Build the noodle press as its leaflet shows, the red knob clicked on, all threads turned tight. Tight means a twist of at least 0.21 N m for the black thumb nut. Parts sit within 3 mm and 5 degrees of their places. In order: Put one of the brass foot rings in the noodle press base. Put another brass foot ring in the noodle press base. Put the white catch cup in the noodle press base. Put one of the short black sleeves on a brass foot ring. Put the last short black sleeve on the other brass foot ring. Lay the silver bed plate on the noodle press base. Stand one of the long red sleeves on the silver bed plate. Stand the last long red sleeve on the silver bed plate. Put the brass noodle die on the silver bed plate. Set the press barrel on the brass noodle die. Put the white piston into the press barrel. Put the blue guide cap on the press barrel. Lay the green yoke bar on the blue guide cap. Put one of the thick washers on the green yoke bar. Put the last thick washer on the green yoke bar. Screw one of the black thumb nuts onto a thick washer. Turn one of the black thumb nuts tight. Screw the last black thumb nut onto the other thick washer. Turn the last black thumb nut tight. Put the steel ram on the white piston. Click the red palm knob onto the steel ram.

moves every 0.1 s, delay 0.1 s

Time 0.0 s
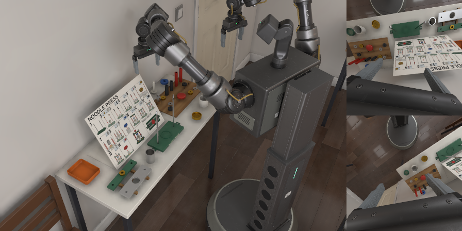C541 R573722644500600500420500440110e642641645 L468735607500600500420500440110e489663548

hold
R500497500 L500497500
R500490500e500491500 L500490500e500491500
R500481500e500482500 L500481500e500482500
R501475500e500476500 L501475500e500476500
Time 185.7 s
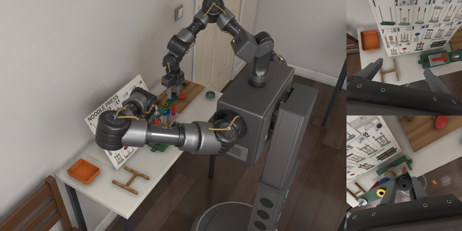C541 R499773602500600500568500574041e545672632 L454768533473587540582500557110e450689452

R500500500500438500500e500490491
R500500500500439501500e501494495
R500499500500439501500e501498499
R500500500500439500500
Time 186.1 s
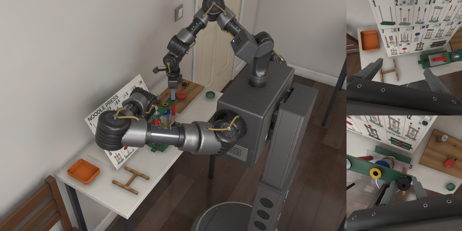C541 R499773602500600500490500600041e544669629 L454769532473587540582500557110e450689452

R500500500500439500500e500501501
R500500500500439500500
R500500500500439500500e501499500
R500500500500439500500e500501501
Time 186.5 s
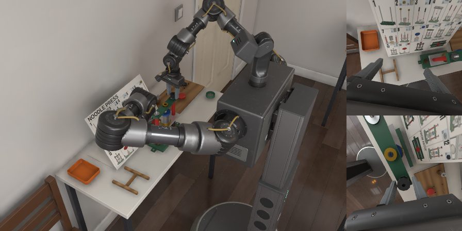C541 R499773602500600500420500560041e545669629 L454769533473587540582500557110e450689452

R500499500500439500500
R500499500500439500500e500500501
R501500500500440500500
R501500500500439500500
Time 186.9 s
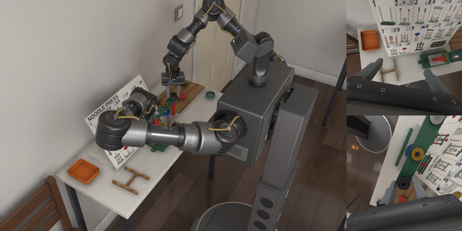C541 R499773602500600500402500481041e544669629 L454768533473587540582500557110e450689452

R500500500500443500500
R500500500500463500500
R500500499500484500500
hold
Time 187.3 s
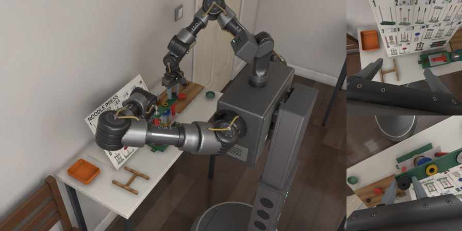C541 R499773602500600500433500426041e544667627 L454769532473587540582500557110e450689452

hold
R501500501500523500477
R501500500500546500500
R500500500500559500500
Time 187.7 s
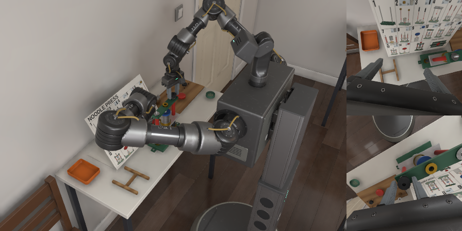C541 R499773602500600500421500439041e545667628 L454769532473587540582500557110e450689452

R500500501500561500500
R500500501500560500500
R500500500500560500500
R500500499500560500500
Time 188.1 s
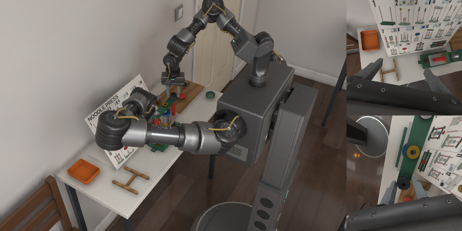C541 R499773602500600500401500516039e544672632 L454769533473587540582500557110e450689452

R500501500500561500500e500509507
R499501500500560500500
R499501501500560500500
R499501501500560500500
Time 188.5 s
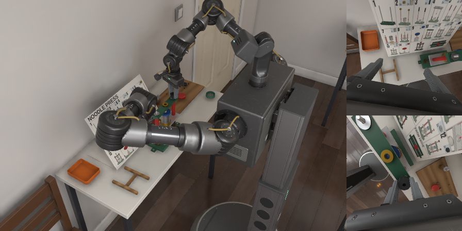C541 R499773602501600500445500583029e544675634 L454768532472587540582500557110e450689452

R499501501500561500500e499508505
R499501501500561500500
R499501501500560500500
R499501501500561500500
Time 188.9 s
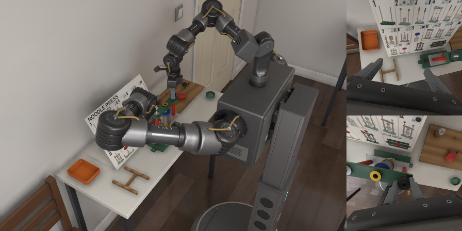C541 R499773601500600500524500597029e544679637 L454768532472587540582500557110e450689452

R499501501500561500500
R499501501500561500500e499507503
R499501501500561500500e500500499
R499501501500560500500e500497498
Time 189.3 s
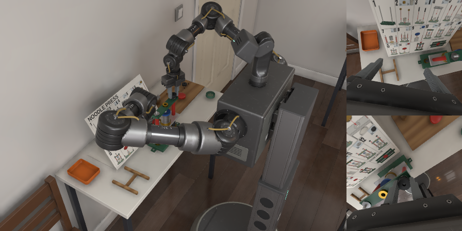C541 R499773601500600500592500539029e544683639 L454768532472587540582500557110e450689452

R499501502500560500500
R499501502500560500500e499503501
R499501502500561500500e500497498
R499501502500561500500
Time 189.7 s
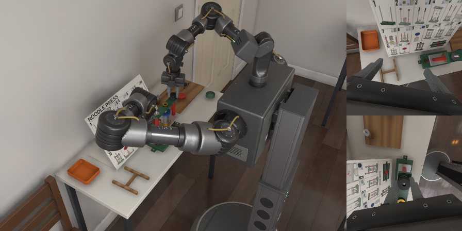C541 R499773601500600500595500469029e544683639 L454768532472587540582500557110e450689452

R500501501500561500500e500502501
R500501501499561500500e501498500
R500501501499560500500
R500501501499561500500e500503502
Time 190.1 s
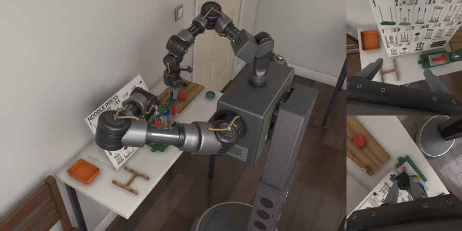C541 R499773601500600500541500409029e544683638 L454768533473587540582500557110e450689452

R500501501499553500512
R500501501499515500500
R500501501499472500500
R500501501500445500500e502491497
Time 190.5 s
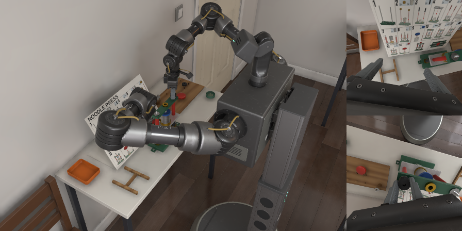C541 R499773601500600500506500400029e543683639 L454768532473587540582500557110e450689452

R500501501500438500500
R500501501500437500500
R500501501500437500500e502490496
R500500500500438500500
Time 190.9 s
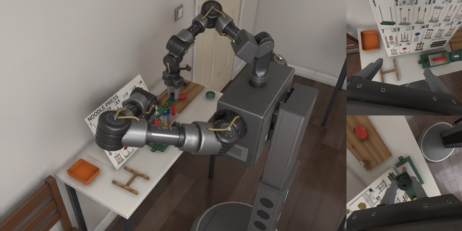C541 R499773602500600500578500437041e544680637 L454769533473587540582500557110e450689452

R500499500500438500500
R500499499500439500500e501490494
R500499500500440500500
R501500500500439500500
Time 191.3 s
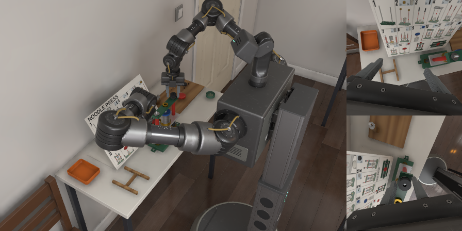C541 R499773602500600500599500516041e544676635 L454768532473587540582500557110e450689452

R500500500500439500500e501489493
R500500500500438501500
R500500500500438501500
R501500500500439500500e501490493
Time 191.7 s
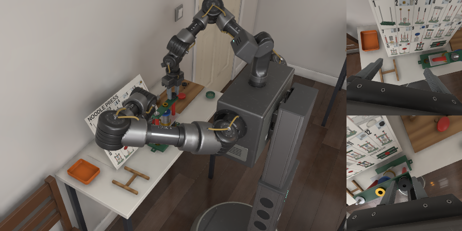C541 R499773602500600500563500578041e544673633 L454768533473587540582500557110e450689452

R500500501500439500500
R500499500500439500500
R500499500500439500500e500497498
R501500500500439500500
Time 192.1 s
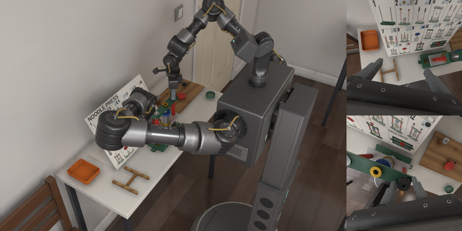C541 R499773602500600500485500599041e544669630 L454769533473587540582500557110e450689452

R500500500500438501500
R500500500500439501500e500501500
R500500500500439500500
R500500500500440500500e500503502
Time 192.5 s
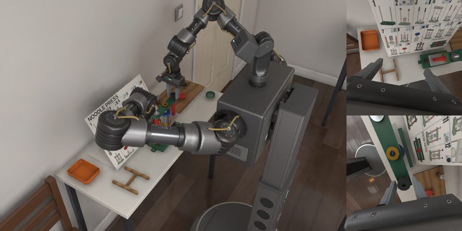C541 R499773602500600500416500555041e544669629 L454769532473587540582500557110e450689452

R500500500500438500500
R500500500500439500500
R500500500500439500500
R500499500500439500500
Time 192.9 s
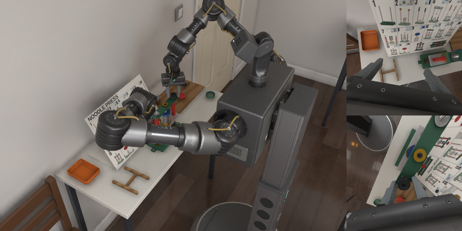C541 R499773602500600500403500475041e544668629 L454769533473587540582500557110e450689452

R501500500500442500500
R501500500500462500500
hold
R500500500500497500500
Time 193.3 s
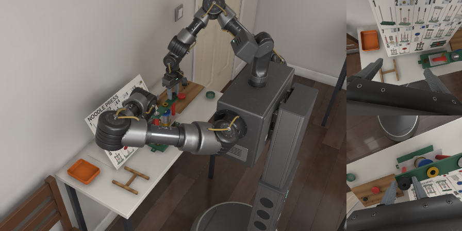C541 R499773602500600500438500422041e544666626 L454769533473587540582500557110e450689452

hold
hold
R500500500500523500477
R500500500500546500500
R500500500500560500500
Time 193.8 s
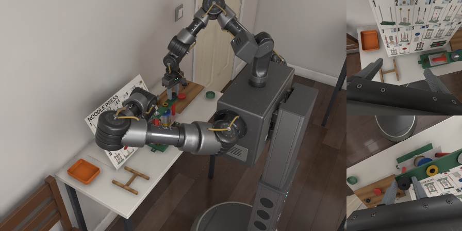C541 R499773602500600500425500434032e544666626 L454769532473587540582500557110e450689452

R500500500500561500500
R500500500500562500500
R500500500500561500500e500508508
R500500500500562500500
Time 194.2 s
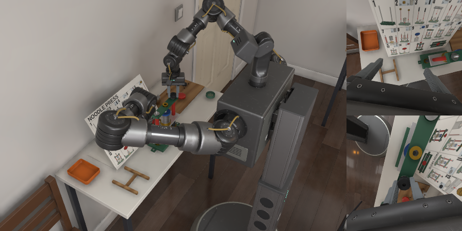C541 R499773602500600500401500511030e544670630 L454768533473587540582500557110e450689452

R499500500500561500500
R499500500500561500500
R499500500500562500500e500509507
R499500500499562500500
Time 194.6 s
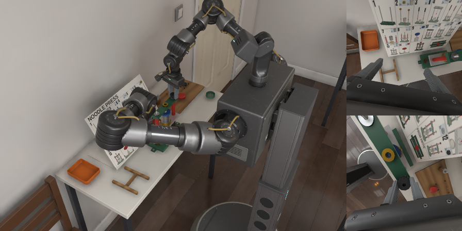C541 R499773602500600500441500580030e544674633 L454768533472587540582500557110e450689452

R498500500500561500500
R498500500500561500500e499508505
R498500501500561500500
R499500501500561500500
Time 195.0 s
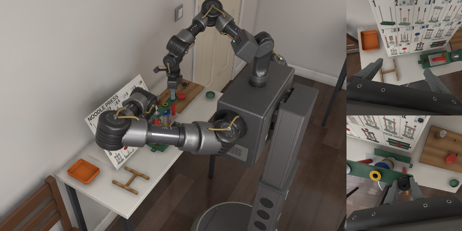C541 R499773602500600500531500595029e544678636 L454768532472587540582500557110e450689452

R499500501500561500500
R499500501500562500500e500508505
R499500500500562500500
R499500500500561500500
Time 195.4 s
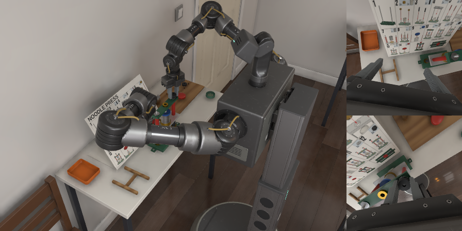C541 R499773602500600500586500551029e543682638 L454768532472587540582500557110e450689452

R499500500500561500500e500502501
R499500501500560500500e501496499
R499500501500560500500
R499500501500561500500e500502501
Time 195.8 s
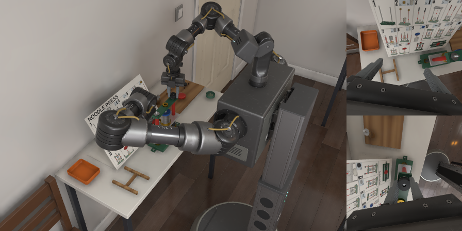C541 R499773602500600500592500461029e543683639 L454768532472587540582500557110e450689452

R499500501500561500500e501497499
R499500501500561500500
R499500501500561500500e500503502
R499500501500561500500e500504502
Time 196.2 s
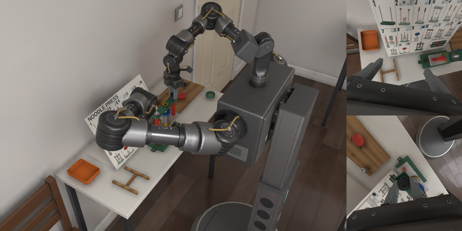C541 R499774602500600500533500406029e543684639 L454768532472587540582500557110e450689452

R499500501500553500512e500496498
R499500501500515500500
R499500501500472500500e501489495
R499500501500446500500
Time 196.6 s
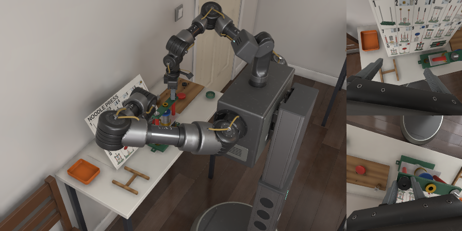C541 R499774602500600500499500400040e543683638 L454768532472587540582500557110e450689452

R500500500500439500500
R501499499500439500500e501490495
R501499499500438500500
R500500499500438500500
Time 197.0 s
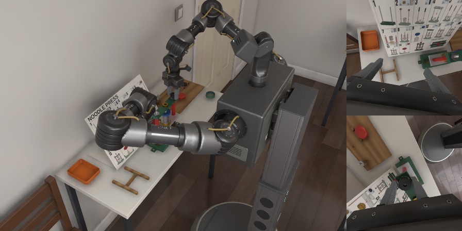C541 R499773602500600500572500430041e544679637 L454768533472587540582500557110e450689452

R500500500500438500500e501489494
R500500501500439500500
R501500500500439500500
R501500500500440501500e501490493
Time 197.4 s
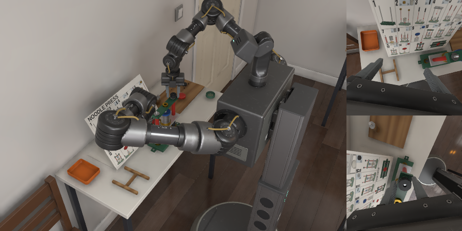C541 R499774602501600500600499507041e544675634 L454769533473587540582500557110e450689452

R500500500500439501500
R500499500500438500500
R500499500500439500500e501490491
R500500500500440500500
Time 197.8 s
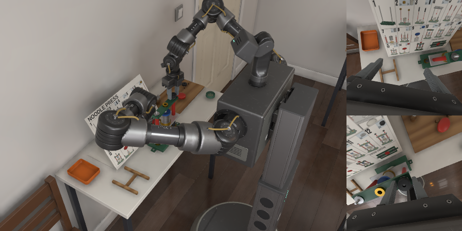C541 R499773602500600500562500579041e544672631 L454769533473587540582500557110e450689452

R500500500500439500500e501497498
R500500500500439500500
R500500500500439500500
R500500500500439500500e500501502
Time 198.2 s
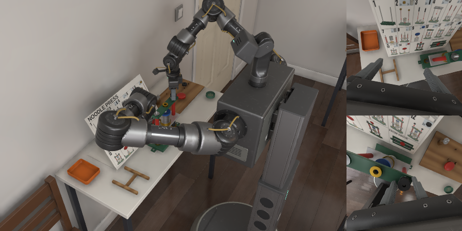C541 R499774602500600500484500599041e544670629 L454768533472587540582500557110e450689452

R500499500500438500500
R500500500500440500500e501502503
R500500501500439500500
R500500500499439500500
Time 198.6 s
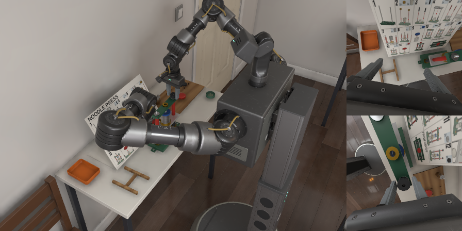C541 R499774602500600500416500554041e544669629 L454769533473587540582500557110e450689452

R500499500500439500500e501501503
R501500500500439500500
R501500500500439500500
R500500500500439500500
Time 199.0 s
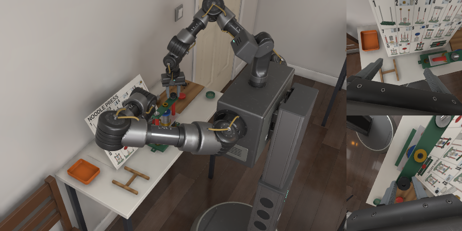C541 R499774602500600500407500464041e544669629 L454769533473587540582500557110e450689452

R500500500500443500500
R500500500500462500500
hold
R500500500500496500500
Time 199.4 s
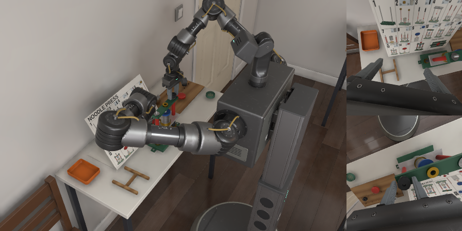C541 R499774602500600500438500421041e544667627 L454769532473587540582500557110e450689452

hold
hold
hold
R501499500500524500477
R501500500500547500500
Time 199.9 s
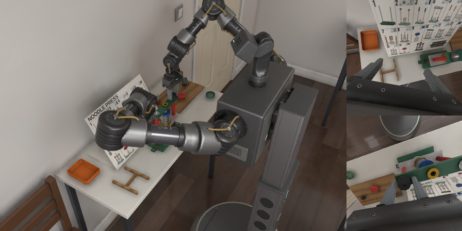C541 R499774602500600500439500420041e544667627 L454769533473587540582500557110e450689452

R501500500500560500500e500508509
R500500500500561500500
R500500501500561500500
R500500500500561500500
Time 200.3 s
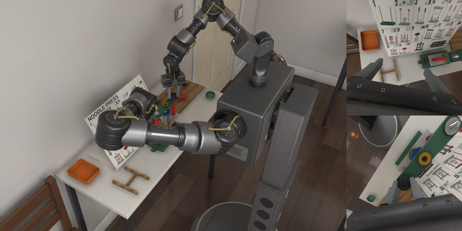C541 R499774602500600500402500479030e544670630 L454768533473587540582500557110e450689452

R500500500500562500500e501508507
R500500500500561500500
R500500500500561500500
R500500500500561500500
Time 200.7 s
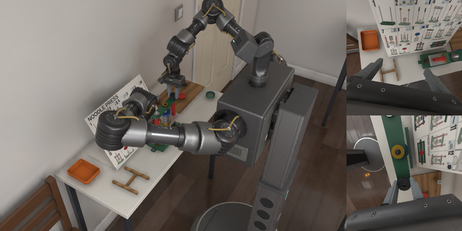C541 R499774602500600500425500566030e544675634 L454769533473587540582500557110e450689452

R500500500500562500500e500509507
R500500500500561500500
R499500500500562500500
R499500500500561500500e500508506
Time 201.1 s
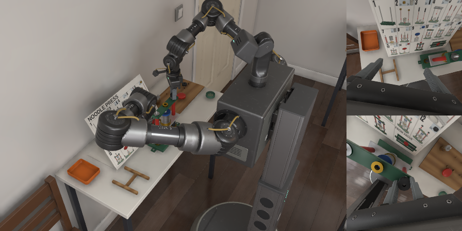C541 R499774601500600500489500599030e544678636 L454768533472587540582500557110e450689452

R499500500500561500500
R499500500500561500500
R499500500500562500500
R499500500500562500500e500508505
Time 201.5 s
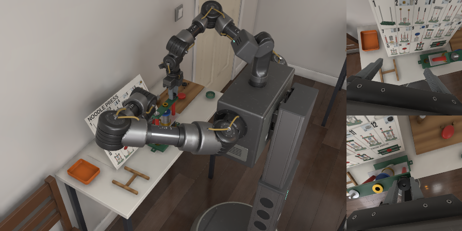C541 R499774601500600500566500575030e544682638 L454768532472587540582500557110e450689452

R499500500500561500500e500504502
R499500501500561500500e501497499
R499500501500562500500
R499500501500561500500e500501501
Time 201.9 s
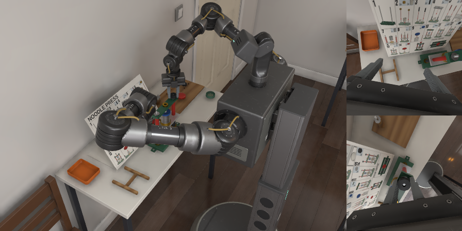C541 R499774601500600500600500501030e543683639 L454769533472587540582500557110e450689452

R499500501500561500500e500497499
R499500501500562500500e500496498
R499500501500562500500
R499500501499561500500e501500501
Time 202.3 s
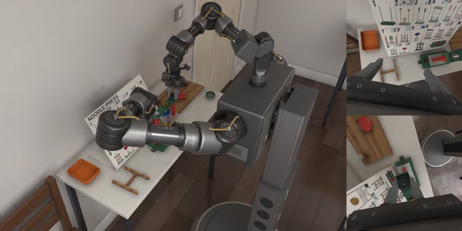C541 R499774601500600500568500426030e543683638 L454768532472587540582500557110e450689452

R499500501499562500500e501497499
R499500501500554500511
R500500501500515500500
R500500501500472500500
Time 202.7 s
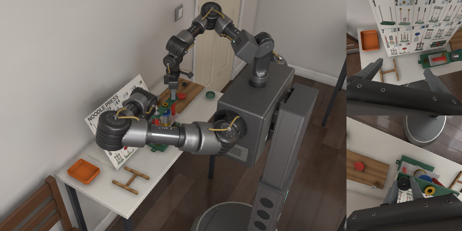C541 R499774602500600500493500400030e543683638 L454768532472587540582500557110e450689452

R500500500500446500500e501490496
R500500499500439500500
R501499499500438500500
R501500499500438500500e501490495
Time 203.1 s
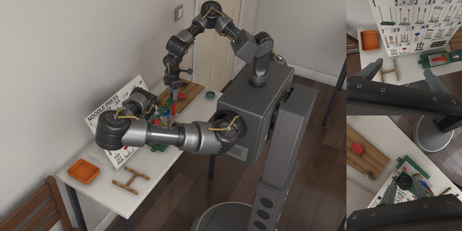C541 R499774602500600500555500416041e544680637 L454768533473587540582500557110e450689452

R500500500500439500500
R500500500500439500500
R500500500500439501500e502489494
R500500500500439501500
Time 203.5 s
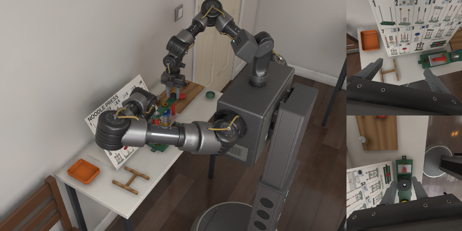C541 R499774602500600500599500485041e544676635 L454769533473587540582500557110e450689452

R500499500500439500500
R500499500500439500500
R500500500500439500500e500489492
R500500500500438501500
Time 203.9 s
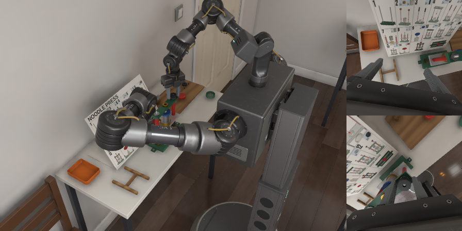C541 R499774602500600500584500554041e544674633 L454768533473587540582500557110e450689452

R500499500500439501500
R501500500500439500500
R500500500500439500500e500498497
R500500500500439500500
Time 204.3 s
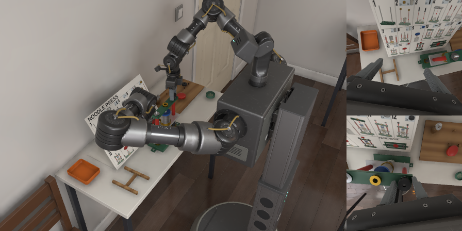C541 R499774602500600500505500600041e544670630 L454769533473587540582500557110e450689452

R500500500500439501500e500501501
R500499500500439501500e500501501
R501500500500439500500
R501500500500438500500e500501500
